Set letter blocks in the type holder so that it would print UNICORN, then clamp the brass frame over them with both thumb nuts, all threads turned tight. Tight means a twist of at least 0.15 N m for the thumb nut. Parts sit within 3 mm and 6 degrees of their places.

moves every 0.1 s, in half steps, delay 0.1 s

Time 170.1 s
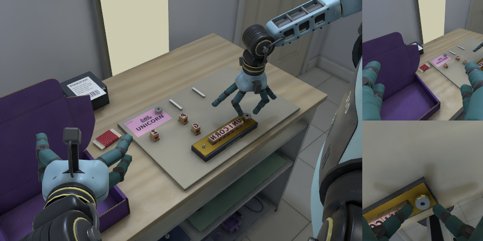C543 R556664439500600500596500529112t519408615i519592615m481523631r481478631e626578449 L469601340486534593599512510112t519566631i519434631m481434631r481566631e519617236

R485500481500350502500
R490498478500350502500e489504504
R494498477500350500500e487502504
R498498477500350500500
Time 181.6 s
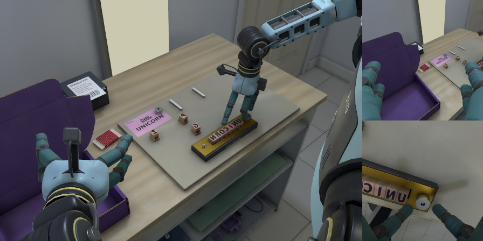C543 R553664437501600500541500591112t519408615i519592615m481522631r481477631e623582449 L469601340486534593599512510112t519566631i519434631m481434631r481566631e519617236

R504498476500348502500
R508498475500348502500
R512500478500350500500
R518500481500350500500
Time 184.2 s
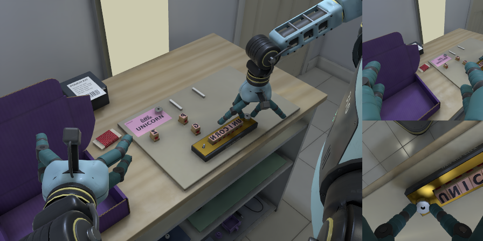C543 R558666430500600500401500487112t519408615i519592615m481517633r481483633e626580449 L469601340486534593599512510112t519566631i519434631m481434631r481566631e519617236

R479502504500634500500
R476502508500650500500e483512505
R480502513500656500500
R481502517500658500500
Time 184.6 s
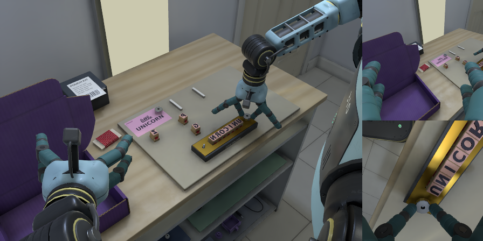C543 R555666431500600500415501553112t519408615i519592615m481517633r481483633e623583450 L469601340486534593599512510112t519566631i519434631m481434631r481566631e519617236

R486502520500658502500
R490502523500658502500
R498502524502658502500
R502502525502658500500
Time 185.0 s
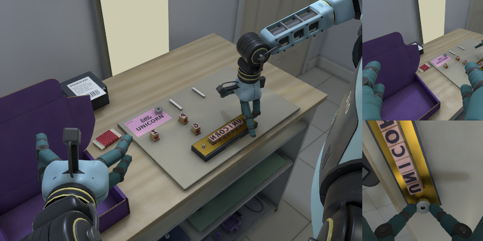C543 R553666434500600500485500599112t519408615i519592615m481517633r481483633e622583450 L469601340486534593599512510112t519566631i519434631m481434631r481566631e519617236

R508502524500658500500
R512502522500656500500
R517500519500658502500
R522500516502658500500
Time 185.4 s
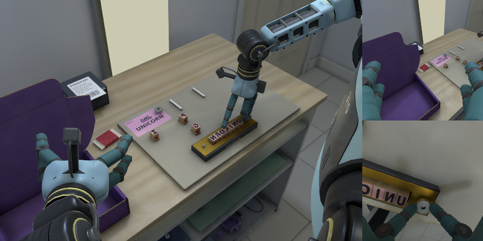C543 R553666437500600500556500583112t519408615i519592615m481518633r481484633e623582450 L469601340486534593599512510112t519566631i519434631m481434631r481566631e519617236

R525502510502658500500
R525502506502658500500
R526502501500658500500
R527502495500658500500
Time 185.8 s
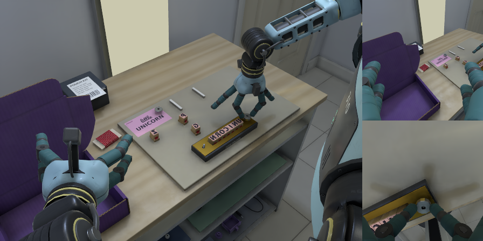C543 R557666440500600500599500511112t519408615i519592615m481518633r481484633e626579449 L469601340486534593599512510112t519566631i519434631m481434631r481566631e519617236

R524500488500658500500
R523502484500658500500
R518502479500658500500
R514502476500658500500
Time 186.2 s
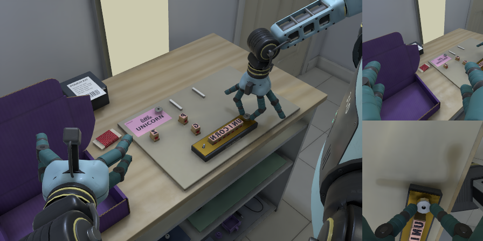C543 R560666439500600500573500432112t519408615i519592615m481518633r481484633e628576448 L469601340486534593599512510112t519566631i519434631m481434631r481566631e519617236

R508500475500658500500
R504500474500650500500
R501500480500610500500
hold
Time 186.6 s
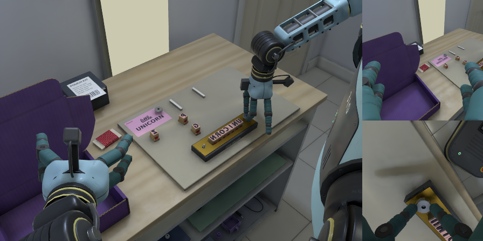C543 R562666435500600500496500400112t519408615i519592615m481518633r481484633e629575448 L469601340486534593599512510112t519566631i519434631m481434631r481566631e519617236

hold
hold
hold
hold
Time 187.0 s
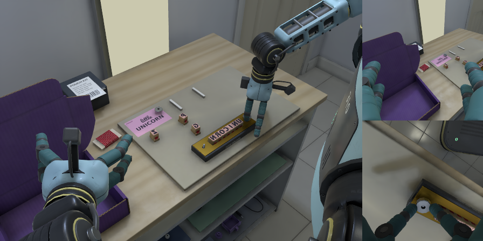C543 R562666434500600501470501405112t519408615i519592615m481518633r481484633e628576448 L469601340486534593599512510112t519566631i519434631m481434631r481566631e519617236

Rm500503500r500495500
Rm500504500r500496500
Rm500505500r500496500
Rm500503500
Rm500500499r500499499
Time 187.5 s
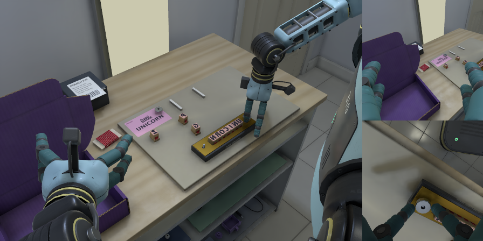C543 R562666434500600500470500405112t519408615i519592615m481522633r481480633e628576448 L469601340486534593599512510112t519566631i519434631m481434631r481566631e519617236

Rr500499499
Rm500500499r500498499
Rm500500499r500499499
Rr500500499
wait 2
R500494498
R502488500498494500500
R501484506498454500500
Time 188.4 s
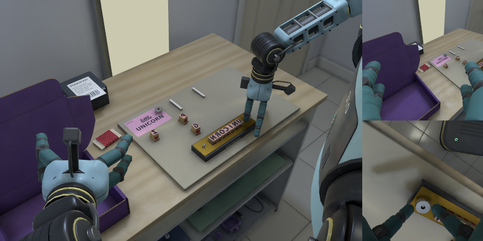C543 R562666434500600500470500405112t519408615i519592615m481521631r481479632e628576448 L469601340486534593599512510112t519566631i519434631m481434631r481566631e519617236

R502486514500408500500
R499492520500370500500
R496496522500352500500
R492498521500346500500
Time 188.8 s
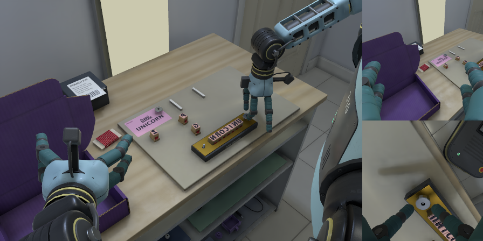C543 R562664436501600500528500404112t519408615i519592615m481521631r481479631e629574448 L469601340486534593599512510112t519566631i519434631m481434631r481566631e519617236

R489498518500346500500
R483498515500346502500
R480498511500344502500
R479500506500344502500
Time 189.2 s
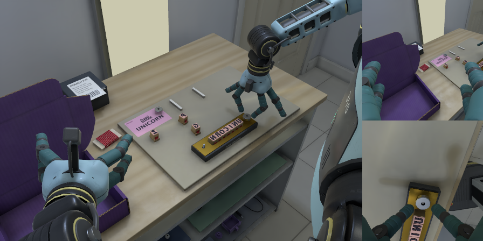C543 R560664439500600500585499448112t519408615i519592615m481521631r481479631e628575448 L469601340486534593599512510112t519566631i519434631m481434631r481566631e519617236

R477500502500344500500
R476500496500346500500
R477498492500346502500
R480498486500344502500
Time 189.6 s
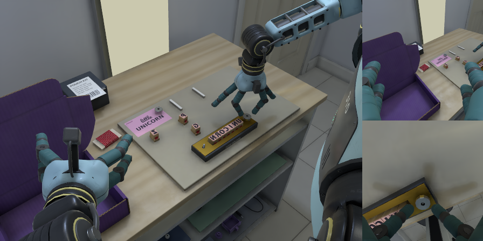C543 R556664439501600500595499530112t519408615i519592615m481521631r481479631e626579449 L469601340486534593599512510112t519566631i519434631m481434631r481566631e519617236

R485498483500344502500e485512504
R488500478500344502500e487508504
R492500476500346502500
R497500473500346500500
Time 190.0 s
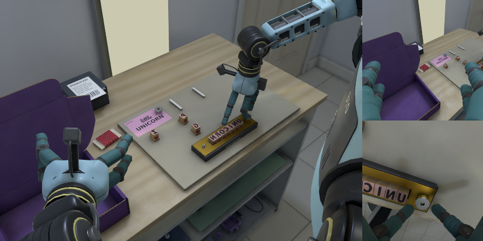C543 R553664437500600500540500592112t519408615i519592615m481521631r481479631e624581449 L469601340486534593599512510112t519566631i519434631m481434631r481566631e519617236

R501498474500346500500
R506498475500344500500
R512498478500344500500
R518500481500344500500
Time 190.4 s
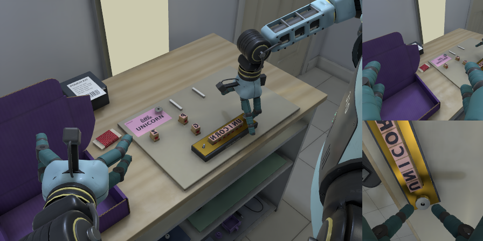C543 R553664433500600500457500590112t519408615i519592615m481521631r481479631e623582450 L469601340486534593599512510112t519566631i519434631m481434631r481566631e519617236

R521500483500346500500
R522502488500346500500
R524506492498354500500
R517510495498392500500
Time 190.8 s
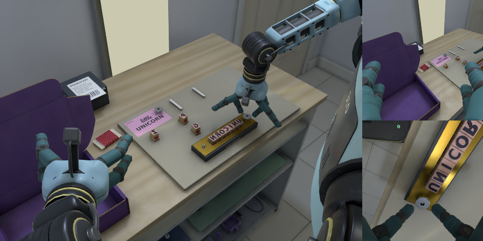C543 R556664430500600500404500527112t519408615i519592615m481521631r481479631e624581449 L469601340486534593599512510112t519566631i519434631m481434631r481566631e519617236

R511514498
hold
R502506498500492500500
hold
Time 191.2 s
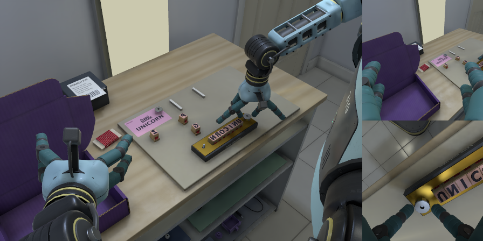C543 R558666430500600500400500491112t519408615i519592615m481521631r481479631e625580449 L469601340486534593599512510112t519566631i519434631m481434631r481566631e519617236

hold
hold
Rm500496500r500504500
Rm500497501r500503501
Rm500497501r500503501
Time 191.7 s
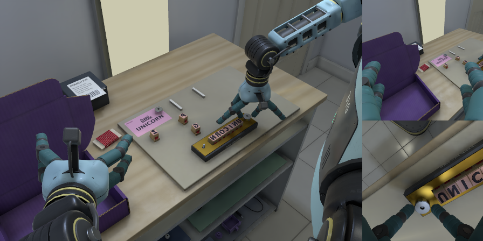C543 R558666430500600500401500490112t519408615i519592615m481520631r481480632e625580449 L469601340486534593599512510112t519566631i519434631m481434631r481566631e519617236

Rm500497501r500503501
Rm500496500
Rm500495500r500503501
Rr500504500
Rm500495499
Rm500495499
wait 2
R494502501500548500500
R486504502500596500500
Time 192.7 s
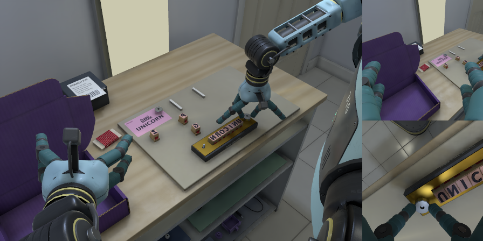C543 R558666430500600500400500491112t519408615i519592615m481516633r481482634e625580449 L469601340486534593599512510112t519566631i519434631m481434631r481566631e519617236

R481504505500636500500
R480504509500650500500
R481502515500656500500
R485502518500658502500
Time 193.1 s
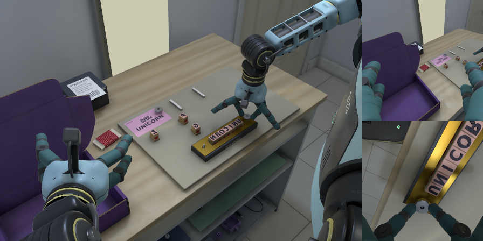C543 R555666431501600500417501556112t519408615i519592615m481516633r481482634e623583449 L469601340486534593599512510112t519566631i519434631m481434631r481566631e519617236

R488502520500658502500
R494502523500658502500
R500502524500658502500
R506502523500658500500
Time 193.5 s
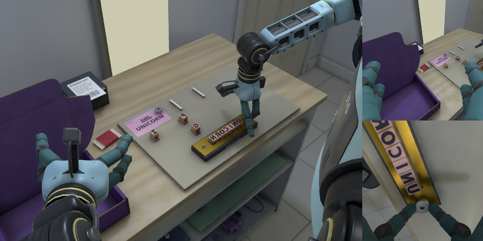C543 R553666434500600500478500598112t519408615i519592615m481516633r481482634e623584449 L469601340486534593599512510112t519566631i519434631m481434631r481566631e519617236

R510502522500658500500
R515502519500658500500
R520502516500658500500
R522502512500658500500
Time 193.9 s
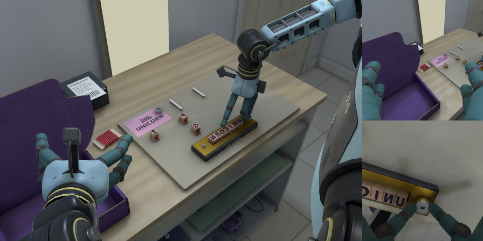C543 R554666438500600500560500580112t519408615i519592615m481516633r481483633e624582449 L469601340486534593599512510112t519566631i519434631m481434631r481566631e519617236

R525502506500658500500
R526502502500658500500
R525502496500658500500
R526502492500658500500
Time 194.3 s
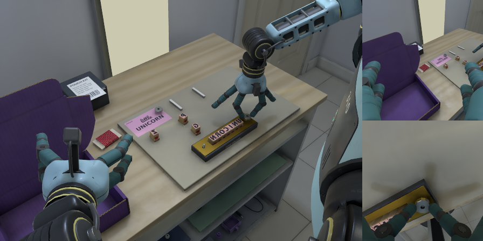C543 R557666440500600500600500507112t519408615i519592615m481517633r481483633e626579449 L469601340486534593599512510112t519566631i519434631m481434631r481566631e519617236

R523502486500658500500
R519502483500658500500
R516502478500658500500
R512502476500658500500
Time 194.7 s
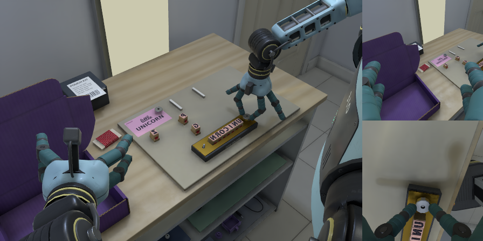C543 R561666438499600500571501429112t519408615i519592615m481516633r481483633e628576448 L469601340486534593599512510112t519566631i519434631m481434631r481566631e519617236

R506502475500658500500
R502502476498650500500
R499502482498610500500
R500502488498564500500
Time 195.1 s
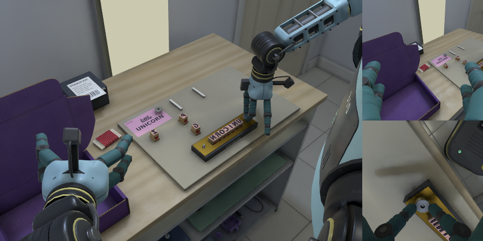C543 R562666435500600501493501400112t519408615i519592615m481516633r481483633e628575448 L469601340486534593599512510112t519566631i519434631m481434631r481566631e519617236

hold
hold
hold
hold
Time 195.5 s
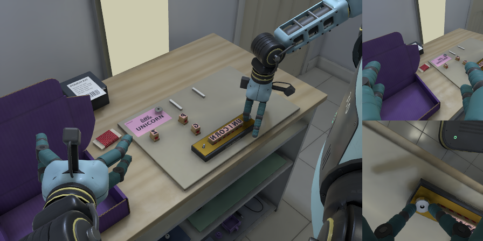C543 R562666433499600500466500406112t519408615i519592615m481516633r481482634e628576448 L469601340486534593599512510112t519566631i519434631m481434631r481566631e519617236

Rm500504500r500497500
Rm500503499r500496500
Rm500503499r500496500
Rm500504500r500497500
Rr500501500
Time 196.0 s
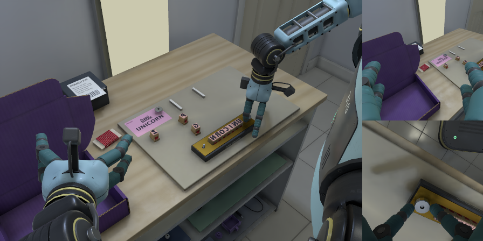C543 R562666433500600500466500406112t519408615i519592615m481519632r481478634e628576448 L469601340486534593599512510112t519566631i519434631m481434631r481566631e519617236

Rm500502500r500501499
Rr500500499
Rm500500499r500499499
hold
Rr500499499
Rr500500499
hold
Rr500501499
hold
R502496500
R502488500
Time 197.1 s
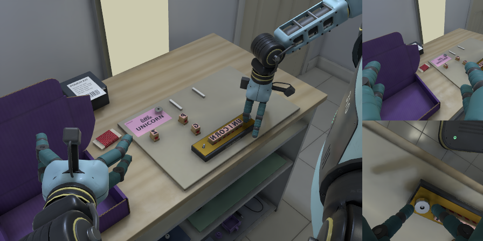C543 R562666433500600500466500406112t519408615i519592615m481521632r481479631e628576448 L469601340486534593599512510112t519566631i519434631m481434631r481566631e519617236

R502482502502476498500
R503484509502434498500
R501488516500394500500
R501494520500370500500
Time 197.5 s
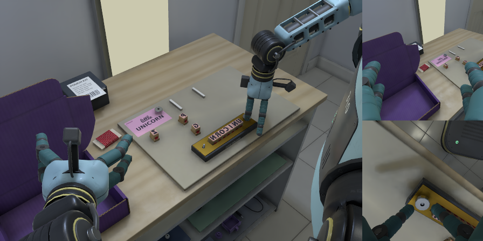C543 R562664434500600501484501401112t519408615i519592615m481521632r481479631e628575448 L469601340486534593599512510112t519566631i519434631m481434631r481566631e519617236

R496496522498360500500
R492498521500356500500
R489498518500356500500
R485500514500356500500
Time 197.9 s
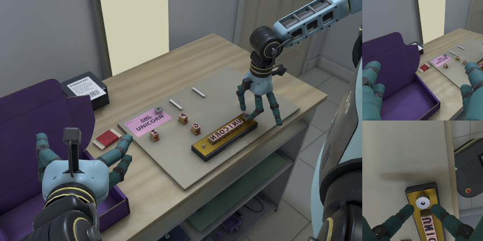C543 R561664438500600500556500417112t519408615i519592615m481521632r481479631e629574448 L469601340486534593599512510112t519566631i519434631m481434631r481566631e519617236

R482500511500356500500
R481500507500356500500
R479498502500356500500
R478498498500356500500
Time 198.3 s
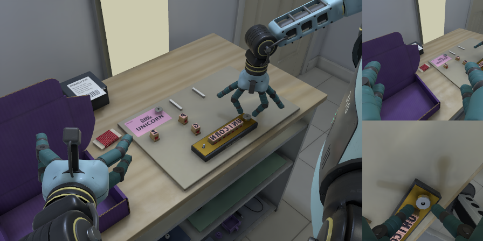C543 R558664439501600500598499482112t519408615i519592615m481521632r481479631e627577449 L469601340486534593599512510112t519566631i519434631m481434631r481566631e519617236

R479498494500354500500
R481500491500354500500
R482500485500356502500
R487500483500356502500
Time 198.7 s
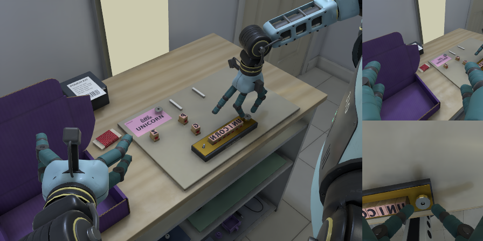C543 R555664439501600500582499558112t519408615i519592615m481521632r481479631e625581449 L469601340486534593599512510112t519566631i519434631m481434631r481566631e519617236

R489498480500356500500
R494498479500356500500
R498498475500356500500
R502500476498356500500
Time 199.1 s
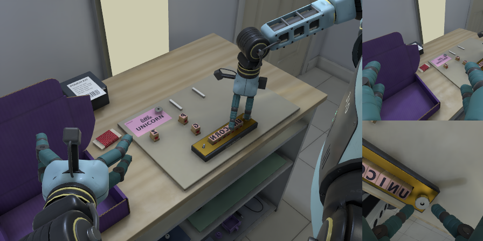C543 R553664436501600501516499599112t519408615i519592615m481521632r481479631e624583449 L469601340486534593599512510112t519566631i519434631m481434631r481566631e519617236

R508500477498356500500
R512500478498356500500
R516498480500356500500
R517498483500356500500
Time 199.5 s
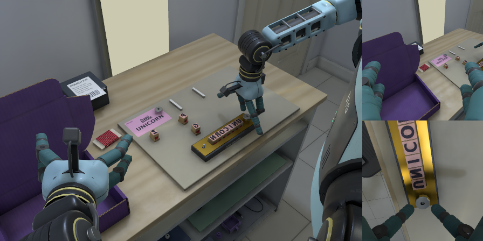C543 R554664432500600500433500574112t519408615i519592615m481521632r481479631e624583449 L469601340486534593599512510112t519566631i519434631m481434631r481566631e519617236

R520500487500356500500
R524504492500356500500
R521510496500378498500
R514514498500420498500
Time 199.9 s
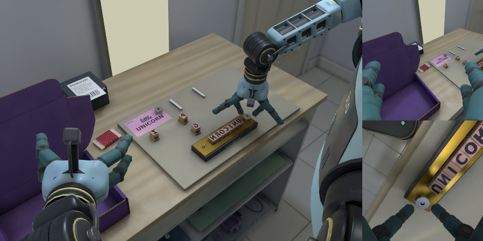C543 R557664430500600501400500506112t519408615i519592615m481521632r481479631e626581449 L469601340486534593599512510112t519566631i519434631m481434631r481566631e519617236

R506514499
R502510498
hold
hold
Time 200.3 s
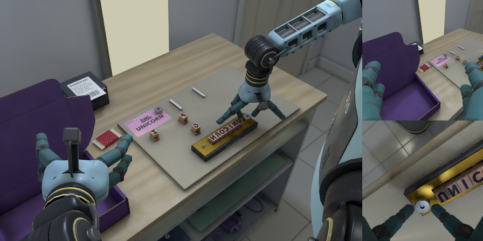C543 R558666430501600501401501489112t519408615i519592615m481521632r481479631e625581449 L469601340486534593599512510112t519566631i519434631m481434631r481566631e519617236

hold
Rm500496500r500503501
Rm500497501
Rm500497501r500503501
Rm500497501r500503501
Rm500496500r500503501
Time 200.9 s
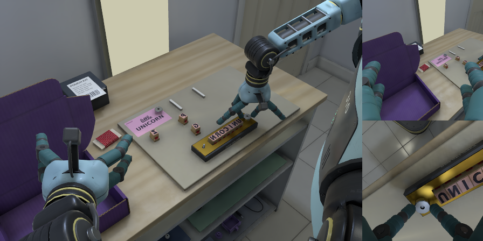C543 R558666430501600501401501489112t519408615i519592615m481518633r481482633e625581449 L469601340486534593599512510112t519566631i519434631m481434631r481566631e519617236

Rm500496500
Rm500495499r500504500
Rr500505500
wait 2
R494502501498548500500
R486502502498596500500
R481502505498636500500
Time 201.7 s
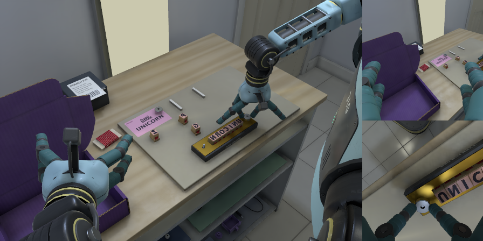C543 R557666430501600501400501500112t519408615i519592615m481517633r481483634e625582449 L469601340486534593599512510112t519566631i519434631m481434631r481566631e519617236

R478504508500650500500
R481504515500656500500
R485502518500658500500
R490502523500658500500e496500501
